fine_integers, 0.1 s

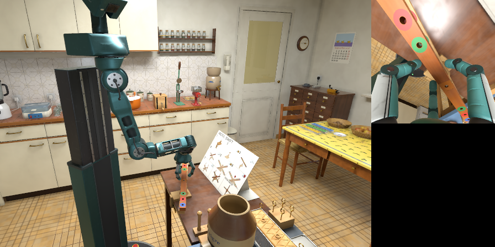R 248 289 887, 0 0 -100, 84 -54 0, 57, tips 0 -37 152, 32 18 152, -32 18 153. Base. Camera 785 -685 1599, -44 83 -34, 88 47 0
24827,28949,88735,27555,15062,63,5715,0,-3695,15244,3191,1843,15234,-3189,1841,15267,0,0,0

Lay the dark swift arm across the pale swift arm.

24828,28958,88427,27559,15075,83,5675,0,-3640,15239,3208,1833,15228,-3206,1832,15261,0,0,-6
